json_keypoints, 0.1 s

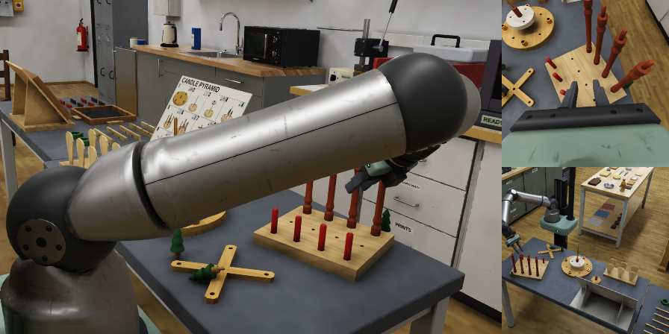R 653 103 165, 8 68 -73, 99 -12 0, 29. Base. Camera -90 -484 494, 58 75 -31, 80 -60 5
{"arm": {"points": [642.8, 22.1, 252.4, 628.4, 106.2, 164.6, 676.7, 100.5, 164.7]}, "base": [0.0, 0.0, 0.000]}

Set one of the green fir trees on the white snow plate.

{"arm": {"points": [686.5, -4.6, 241.3, 673.5, 80.9, 154.6, 721.7, 74.3, 154.5]}}
